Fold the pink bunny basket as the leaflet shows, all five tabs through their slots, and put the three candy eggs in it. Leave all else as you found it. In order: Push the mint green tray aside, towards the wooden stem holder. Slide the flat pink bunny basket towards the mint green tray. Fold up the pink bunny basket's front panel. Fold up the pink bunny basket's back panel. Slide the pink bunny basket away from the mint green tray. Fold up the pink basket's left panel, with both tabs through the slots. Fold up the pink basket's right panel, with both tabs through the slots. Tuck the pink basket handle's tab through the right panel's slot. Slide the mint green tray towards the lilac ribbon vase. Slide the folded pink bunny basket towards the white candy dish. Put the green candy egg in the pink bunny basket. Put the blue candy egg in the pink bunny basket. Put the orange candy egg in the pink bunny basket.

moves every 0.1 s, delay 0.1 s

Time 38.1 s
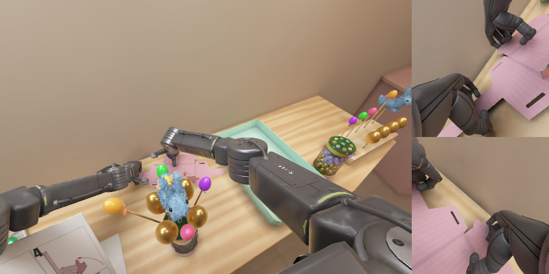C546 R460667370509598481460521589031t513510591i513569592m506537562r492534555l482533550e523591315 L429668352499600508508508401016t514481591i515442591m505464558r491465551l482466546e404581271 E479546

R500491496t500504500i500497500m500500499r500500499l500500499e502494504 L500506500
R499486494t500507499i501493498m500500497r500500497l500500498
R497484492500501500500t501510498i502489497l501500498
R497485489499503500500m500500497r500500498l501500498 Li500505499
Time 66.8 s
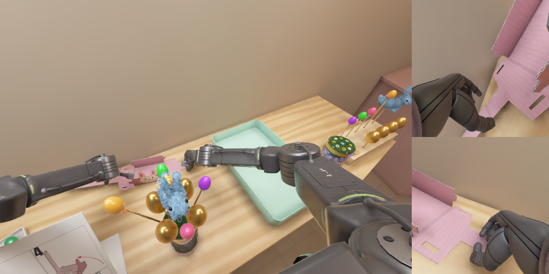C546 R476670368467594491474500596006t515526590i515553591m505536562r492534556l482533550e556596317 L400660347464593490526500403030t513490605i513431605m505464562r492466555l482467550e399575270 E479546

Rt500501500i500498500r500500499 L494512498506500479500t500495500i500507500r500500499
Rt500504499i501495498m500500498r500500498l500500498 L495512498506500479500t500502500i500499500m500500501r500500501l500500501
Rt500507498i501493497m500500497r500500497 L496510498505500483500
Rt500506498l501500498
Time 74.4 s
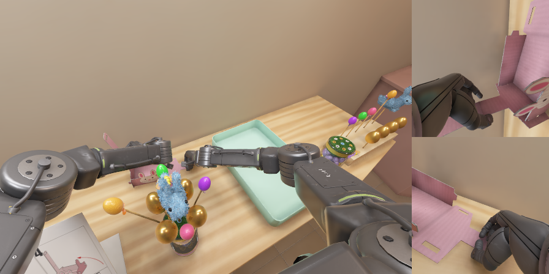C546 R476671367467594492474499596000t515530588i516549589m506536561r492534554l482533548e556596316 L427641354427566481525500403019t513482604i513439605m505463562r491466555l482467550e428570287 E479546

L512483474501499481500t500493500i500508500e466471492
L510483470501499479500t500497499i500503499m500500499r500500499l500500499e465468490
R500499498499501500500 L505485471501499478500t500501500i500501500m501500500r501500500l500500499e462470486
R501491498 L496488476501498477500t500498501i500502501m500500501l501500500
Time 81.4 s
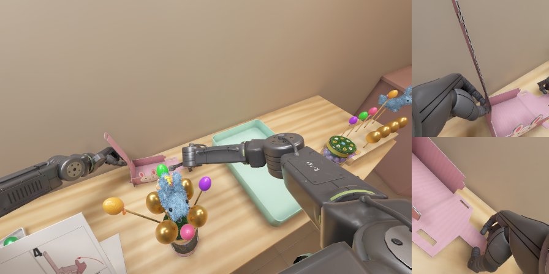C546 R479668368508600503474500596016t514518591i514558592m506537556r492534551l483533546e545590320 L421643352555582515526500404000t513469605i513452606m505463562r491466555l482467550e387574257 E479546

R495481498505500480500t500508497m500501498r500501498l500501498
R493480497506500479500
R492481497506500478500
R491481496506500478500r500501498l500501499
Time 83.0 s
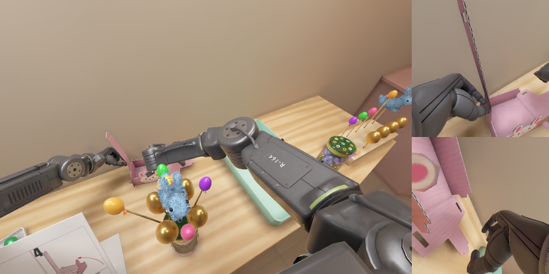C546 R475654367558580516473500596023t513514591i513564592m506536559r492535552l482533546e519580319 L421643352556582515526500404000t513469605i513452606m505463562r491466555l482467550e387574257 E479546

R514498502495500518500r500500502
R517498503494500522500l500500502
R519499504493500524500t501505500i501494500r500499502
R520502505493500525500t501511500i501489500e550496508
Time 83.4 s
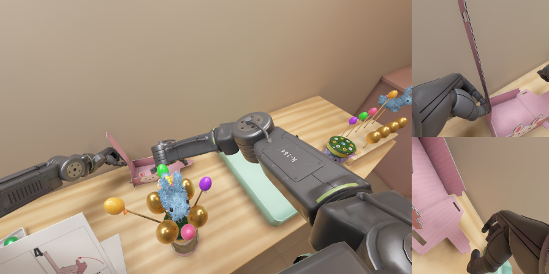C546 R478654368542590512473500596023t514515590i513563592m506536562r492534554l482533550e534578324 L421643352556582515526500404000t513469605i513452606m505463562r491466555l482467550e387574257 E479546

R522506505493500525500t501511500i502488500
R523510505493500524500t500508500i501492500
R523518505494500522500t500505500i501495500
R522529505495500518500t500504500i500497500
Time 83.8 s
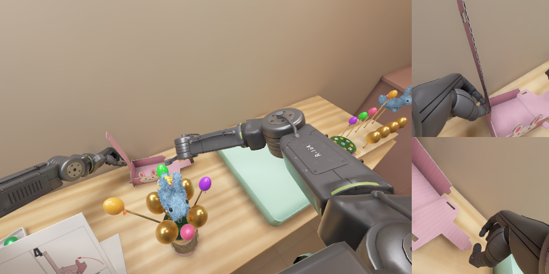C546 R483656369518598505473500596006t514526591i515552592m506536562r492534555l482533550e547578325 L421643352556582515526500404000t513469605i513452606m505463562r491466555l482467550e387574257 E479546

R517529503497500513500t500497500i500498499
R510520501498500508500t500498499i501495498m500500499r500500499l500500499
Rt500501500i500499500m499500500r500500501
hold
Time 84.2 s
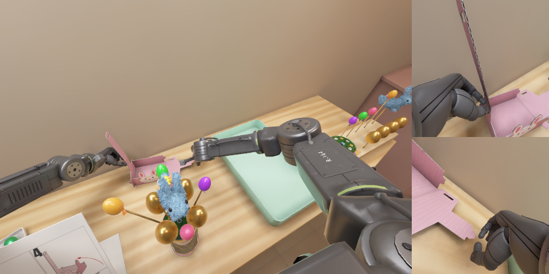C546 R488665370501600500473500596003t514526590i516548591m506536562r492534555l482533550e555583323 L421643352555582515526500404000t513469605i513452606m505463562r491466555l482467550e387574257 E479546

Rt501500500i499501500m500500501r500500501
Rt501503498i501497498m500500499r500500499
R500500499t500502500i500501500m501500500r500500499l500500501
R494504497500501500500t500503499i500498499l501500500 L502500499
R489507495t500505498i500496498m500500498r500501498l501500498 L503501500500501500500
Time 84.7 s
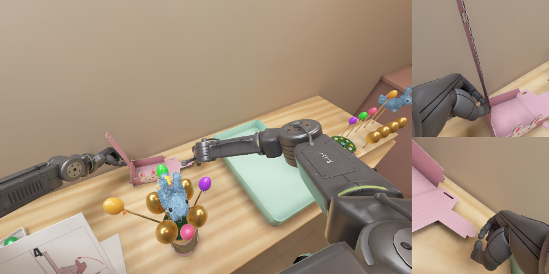C546 R488666370500600500473500596000t515530590i516546590m505536562r492533555l482533550e556583322 L421643352555582515526500404000t513469605i513452606m505463562r491466555l482467550e387574257 E479546

R484501494t500500501i500501501m499500500r500500501l501500500
R483491493r500500501l500500501e486496503
R484479494500501501500
R484470494500500503500m500500501
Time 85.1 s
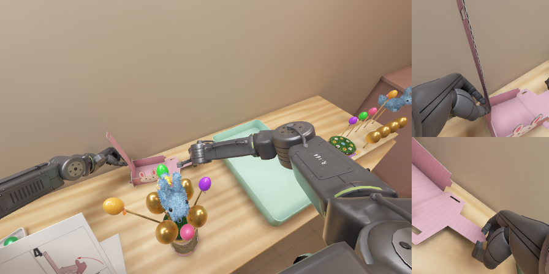C546 R484666369500600500474500597000t515531590i516547591m505536562r492534555l483533550e552584322 L422643353556582515526500403000t513469605i513452606m505463562r491466555l482467550e388575257 E479546

R482467494498500508500
R478469493497500512500
R474474492496500516500
R470479491495500518500t500501499m500501501
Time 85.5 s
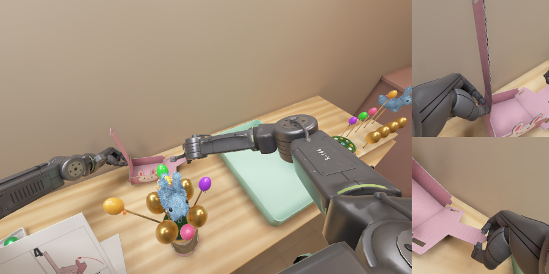C546 R478657367493600498475500597000t515530591i516548592m505536562r492534556l482533550e553580324 L422643353556582515526500403000t513469605i513452606m505463562r491466555l482467550e388575257 E479546

R467485490495500520500e497504499
R466490490494500521500
R469495491495500519500
R475500492496500517500
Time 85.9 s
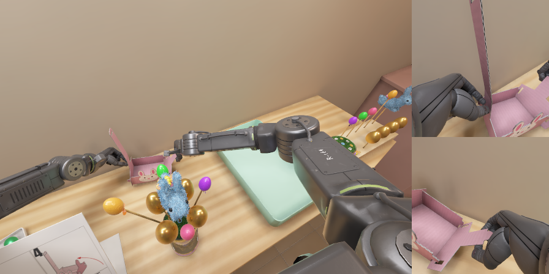C546 R465651364469595492475500597000t515531590i516548592m505537563r492534556l482533550e552582323 L422643353556582514526500403000t513469605i513452606m505463562r491466555l482467550e388575257 E479546

R481504494497500514500
R485507495497500513500
R487509496497500511500
R490510496498500510500
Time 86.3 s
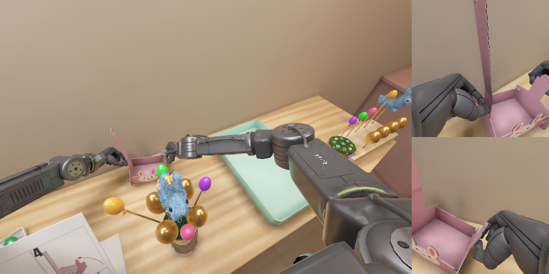C546 R458652362455589488475500597000t515531590i516548592m505537563r492534556l482533550e551586322 L422643353556582514526500403000t513469605i513452606m505463562r491466555l482467550e388575257 E479546

R493507497499500507500
hold
Rt500500501i499501501
Rt500499501
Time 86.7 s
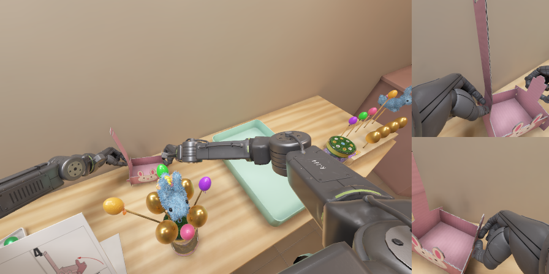C546 R455654362447584487475500597000t515531590i516547591m505537563r492534556l482533550e550590320 L421643353556582515526500403000t512469605i513452606m505463562r491466555l482467550e388575257 E479546

hold
Li500500499
R500498499500500501500 L501499499500500499500
R501496499499500502500 L497498498501500497500
R502493499499500503500 L493490496502500494500t501500499i500499500
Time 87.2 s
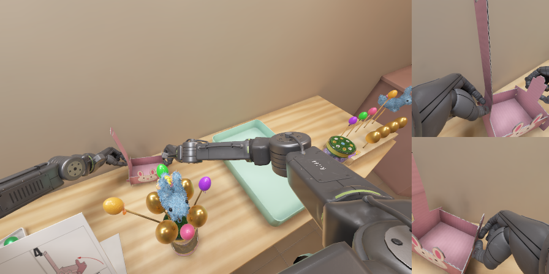C546 R455654361447583486475500597000t514531590i515548592m505537563r492534556l482533550e551590320 L421643353556582515526500403000t512469605i513452605m505463562r491466555l482467550e388576257 E479546

R502490499 L491477495503500490500
R502490499 L490464495503500489500i500500501
L489457495503500489500t500500501e489496484
L491461497503500492500
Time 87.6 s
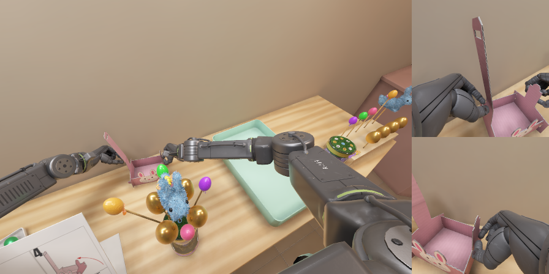C546 R455652361445582486475500597000t515531591i515549592m505537563r492534556l482533550e552590320 L419637352563576517526500403000t513469604i513452605m505463562r491466555l482467550e385578252 E479546

L495475498
hold
hold
hold
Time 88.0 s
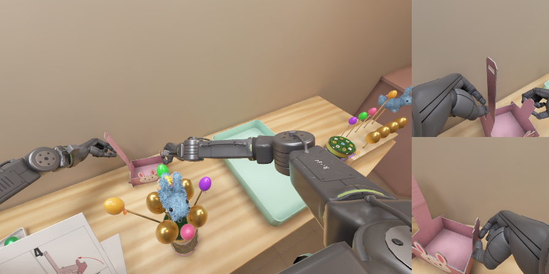C546 R455651362445582486475500597000t515530591i515549592m505537563r492534556l482533550e552589320 L416628351568571518526500403000t513469605i513452606m505463562r491466555l482467550e383576249 E479546

hold
R499499499 L513498503499500502500
R497499499 L526499507498501504500
R497499500 L535504509497501510500
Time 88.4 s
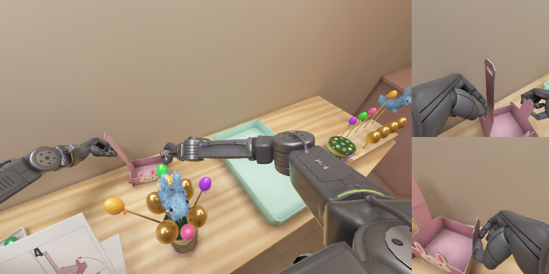C546 R455651362445582486475500597000t515530591i515549592m505537563r492534556l482533550e552589320 L418627352567572518526500403000t513469605i513452606m505463562r491466555l482467550e383576250 E479546

L537510509496500515500
L536513508495500519500e523459541
L534512507495500520500e526470539
L535508508496500519500e527483533
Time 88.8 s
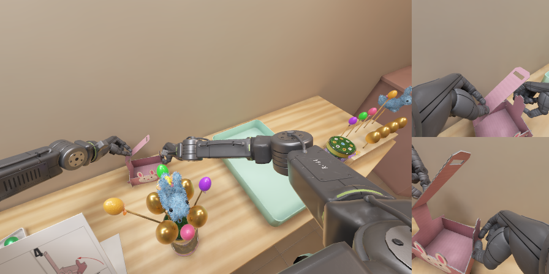C546 R454651362445582486475500597000t514530591i515549592m505537563r492534556l482533550e551590320 L430631355555583513525499403000t513469605i513452606m505463562r491466555l482467550e387566260 E479546

L538506508497500516500
L540504509498500512500
L539504509498500509500
L529506506
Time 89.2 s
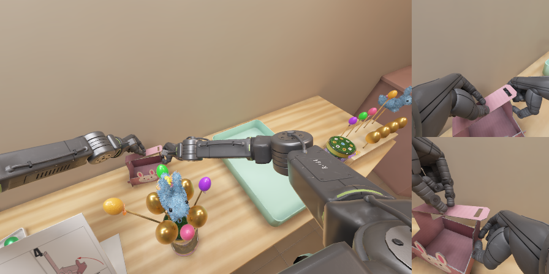C546 R454651362445582486475500597000t514530591i515549592m505537563r492534556l482533550e551589320 L443634358538592510525500403000t513469605i513452606m505463562r491466555l482467550e398563271 E479546

L518508503
L509510501
L504510499
L502507499
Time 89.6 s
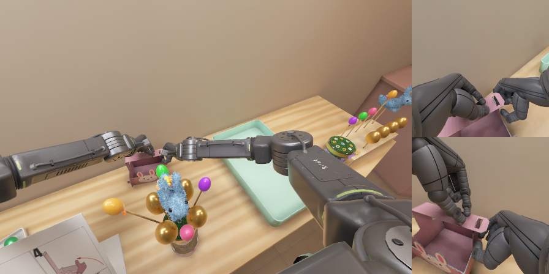C546 R454651362445582486475500597000t514530591i515549592m505537563r492534556l482533550e551590320 L447637360537593509525499403000t513469605i513452606m505463562r491466555l482467550e401566274 E479546

hold
hold
R500500499 Lt499501500
hold
hold
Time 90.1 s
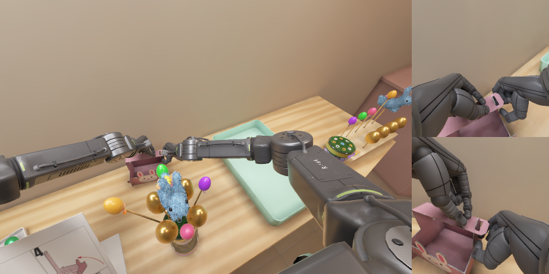C546 R454651362445582486475500597000t514530591i515549592m505537563r492534556l482533550e551590321 L447638360537593509525500403000t513468605i513452606m505463562r491466555l482467550e401566275 E479546

R507495501501500497500 L498493499t499501500
R514490503502500494500i500499499 L496483498
R519485504502500491500e510479508 L494473498e492481498
R520484503502500491500e508478509 L494470496e492479498
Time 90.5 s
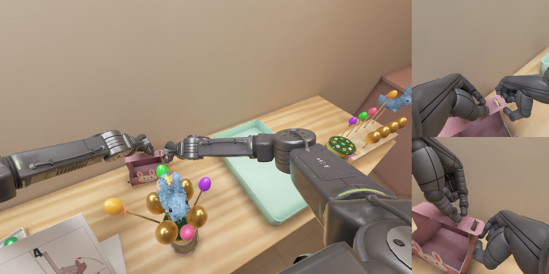C546 R458649362449585487475500597000t514530591i515548592m505537563r492534556l482533550e553586321 L446634359537593509525499403000t512469605i513452606m505463562r491466555l482467550e400563273 E479546

R515488502502500493500e506484506 L496478496
L498488497t501500500
hold
hold
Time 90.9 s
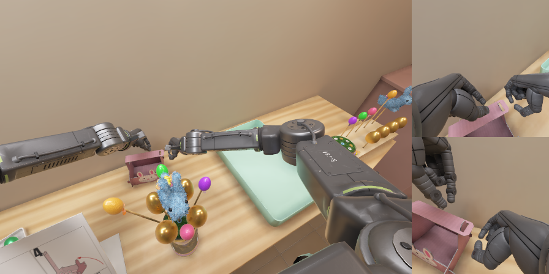C546 R461646363454588488475500597000t514530591i515548591m505537563r492534556l482533550e555582323 L445628359537593509525500403000t513469605i513452606m505463562r491466555l482467550e398559273 E479546

L500499499
hold
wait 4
R510496499502496494500t500495499i499506500 L498503499500500501500t500505500i500495500
R519492499504492488500t500489500i499512500 L497507499500500503500t500510500i499489500
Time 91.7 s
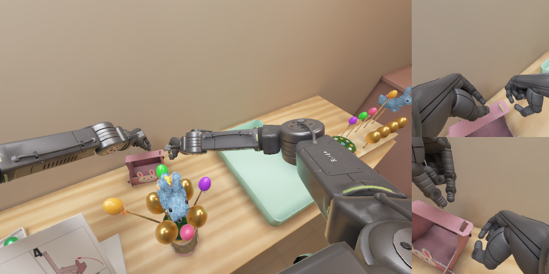C546 R461646363454588488475500597000t515530591i515548591m505537563r492534556l482533550e555582323 L445628359537593509525500403000t513469605i513452606m505463562r491466555l482467550e398559272 E479546

R527489499505488484500t499484500i498516500 L494508498498500508500t500515500i499485500
R531490498505487483500t498484501i498517501m500499499 L491507497497500513500t500514500i499485500
R534493497505484486500t498483507i498517508 L489506496496500517500
R538496495504482489500t499485511i499517513 L489505496496500518500
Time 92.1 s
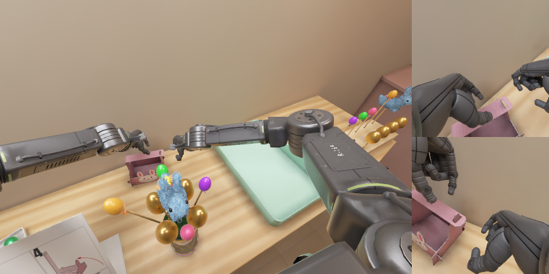C546 R469644363469595489464499593023t514515591i513564592m505537563r492534556l482533550e559576324 L443631359530595507525500403020t513483605i513438606m505463562r491466555l482467550e400559273 E479546

R541498494504479492500t500483511i500514510e527477498 L491505496496500516500
R542499493503479493500t502485506i501510504 L494505497497500513500t500501500
R542499493503478493500t500490502i500507500 L495506498498500510500
R542500493503479493500i500504499 L496506498498500508500
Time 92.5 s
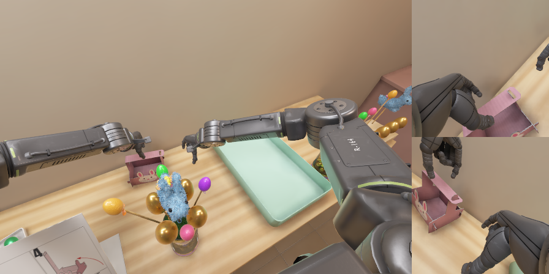C546 R483643362483598489444500583054t513494604i512585604m505536562r492534556l482533550e568569324 L439633358512599503525500403027t513488605i512433606m505463562r491466555l482467550e402557276 E479546

R542500493503479493500 L496506498498500508500
R542499493503479493500 L497505498498500507500
R542499492503478493500 L498503498499500505500
R541499492503478493500e522492490 L498501498
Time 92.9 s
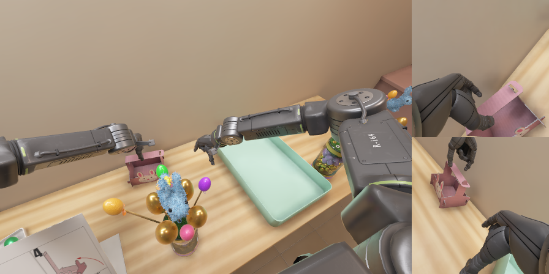C546 R497644360493599489426502567059t513490603i512586605m505536562r492534556l482533550e576562321 L438635358503600501525500403027t513488605i512433606m505463562r491466555l482467550e405557277 E479546

R541500492503478494500e525499487 Le504497502
R541500492503478493500 L499499498500500501500
R541500492503478493500 L500499499
R540499492503479493500
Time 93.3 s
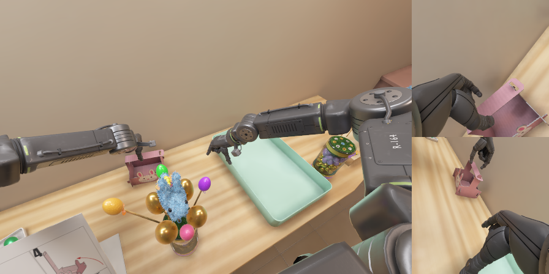C546 R511643358503600492412506547059t513490603i512586605m505536562r492534556l482533550e585560317 L437635358500600500525500403027t513488605i512433606m505463562r491466555l482467550e406556278 E479546

R528499494503485495500
hold
R504499497501496499500
hold
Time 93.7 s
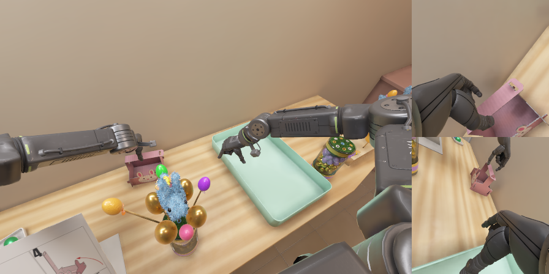C546 R522644357510599497405510531059t513490603i512586605m505536562r492534556l482533550e591560313 L437636358500600500525500403027t513488605i512433606m505463562r491466555l482467550e406556278 E479546

hold
R500499499500500500500
Rt500499500
hold
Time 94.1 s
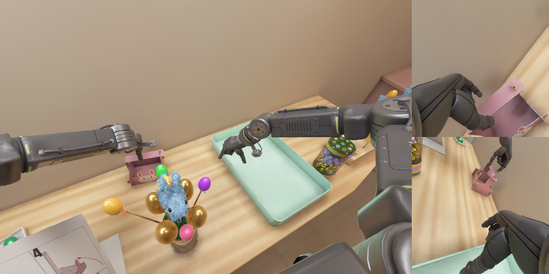C546 R522644357510599497405510529059t513490603i512587605m505536562r492534556l482533550e591560313 L437636358500600500525500403027t513488605i512433606m505463562r491466555l482467550e406556278 E479546

hold
hold
L499506498
L499513498
L499518498
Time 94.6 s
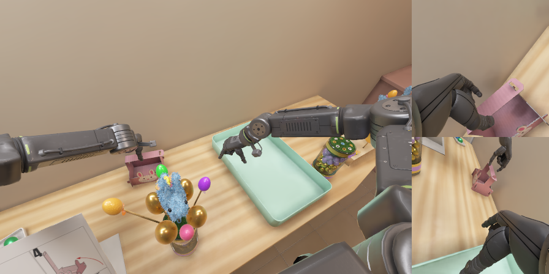C546 R522644357510599497405510529060t513489603i512587605m505536562r492534556l482533550e591560313 L437636358500600500525500403027t513488605i512433606m505463562r491466555l482467550e406556278 E479546

L499518499
L499513499
hold
hold
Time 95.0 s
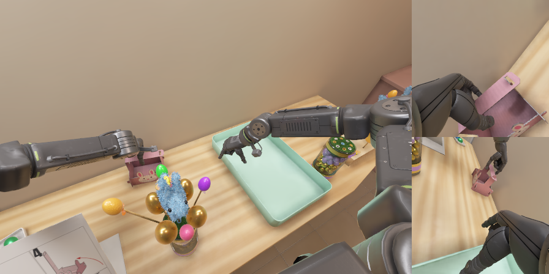C546 R522644357510599497405510529060t513489603i512587605m505536562r492534556l482533550e591560313 L437642358500600500525500403027t513488605i512433606m505463562r491466555l482467550e407560279 E479546

L500500498t500497500i500503500
Lt500495500i500506500
Lt500495500
Lt500495500i500507500
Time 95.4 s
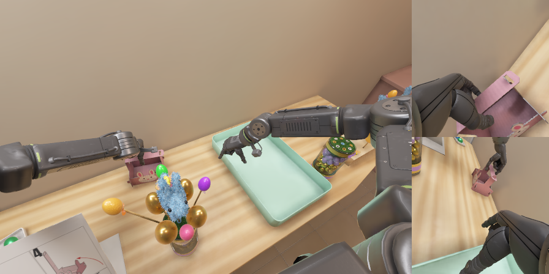C546 R522644357510599497405510529060t513489603i512587605m505536562r492534556l482533550e591560313 L437642358500600500525500403024t513486605i512436606m505463562r491466555l482467550e407561279 E479546

Lt500495500i500507500
Lt500495500i500507500
Lt500495500i501507500
Lt500495500i501507500
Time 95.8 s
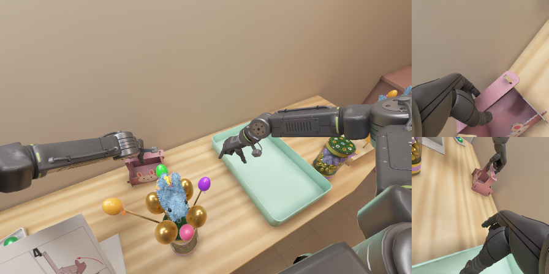C546 R522644357510599497405510529060t513489603i512587605m505536562r492534556l482533550e591560313 L437642358500600500525500403014t513480605i512444606m505463562r491466555l482467550e407561279 E479546

Lt500497500
Lt500495499i500506498l500500499
Lt500491497i501509496m500500497r500500497l501500498
Li501508497
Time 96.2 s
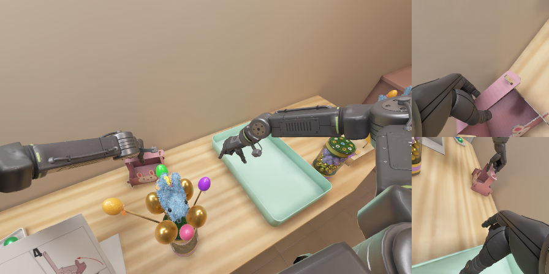C546 R522644357510599497405510529060t513489603i512587605m505536562r492534556l482533550e591560313 L437642358500600500525500403010t513478605i513448606m505463562r491466555l482467550e407561279 E479546

Lt501490497i501507498l501500498
Lt501492499i501506499m500500497r500500498l501500498
hold
Lt501494499i501507498m500500497r500500498l500500498
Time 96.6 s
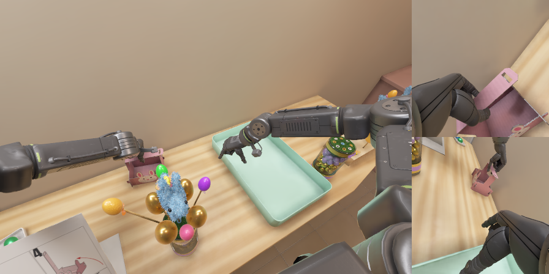C546 R522644357510599497405510529060t513489603i512587605m505536562r492534556l482533550e591560313 L437642358500600500525500403005t513474604i513450605m505463559r491466552l482467548e407561279 E479546

hold
L500500499t501493498m500500498r500499498l500500498
L500502499
L500503499
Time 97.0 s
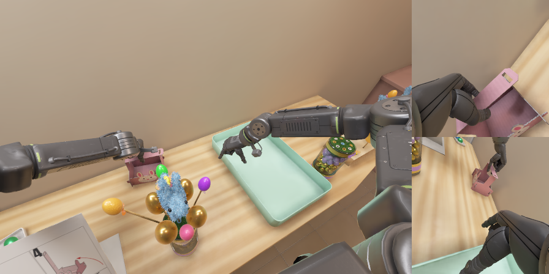C546 R522644357510599497405510529060t513489603i512587605m505536562r492534556l482533550e591560313 L437642358500600500525500403006t513475604i513451605m506463556r492466550l482467546e407561279 E479546

L500504498
L499503498m500499499r500499499l500499499
hold
hold
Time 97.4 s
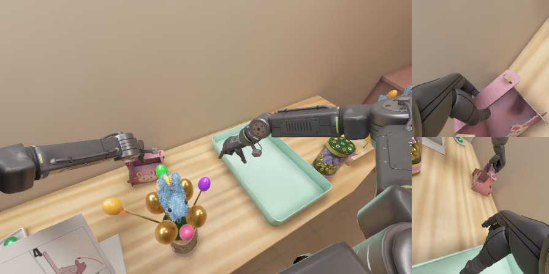C546 R522644357510599497405510529060t513489603i512587605m505536562r492534556l482533550e591560313 L437644358500600500525500403005t513474604i513451605m506463555r492465549l482467544e407562279 E479546

hold
hold
hold
L499500499
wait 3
Lt500497499i500503499
Lt500501500i500500501
Li500499500
Lt500501500i500499500
Lt500502500i500498499
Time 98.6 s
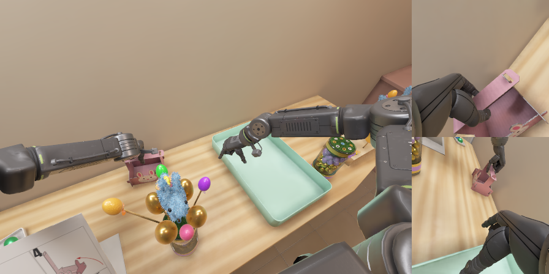C546 R522644357510599497405510529060t513489603i512587605m505536562r492534556l482533550e591560313 L437644358500600500525500403008t513476604i513449605m506462554r492465549l482466544e407562279 E479546

Lt500503500i500497500
Lt500509500i500488500m500500502r500500502l500500501
Lt500511500i500486500m500502504r500500503l500500503
Lt500508500m500501506r500500503l500501502
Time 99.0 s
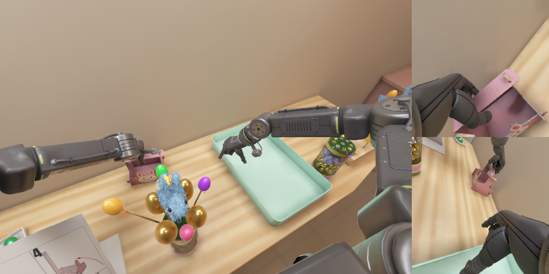C546 R522644357510599497405510529060t513489603i512587605m505536562r492534556l482533550e591560313 L437644358500600500525500403017t513482604i513441605m506462555r492465550l482466544e407562279 E479546

Lm500501506r500500503l501502503
Lt500502501l501501503
hold
L506498500r500500501
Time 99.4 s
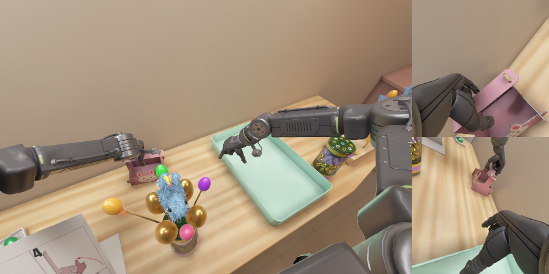C546 R522644357510599497405510529060t513489603i512587605m505536562r492534556l482533550e591560313 L437644358500600500525500403027t513488605i513434605m506464562r492465553l482468549e407562279 E479546

L518496502500501499500r500500501l500500501
L527495503500502499500e513508507
L530496504r500501501e515510507
L529498504
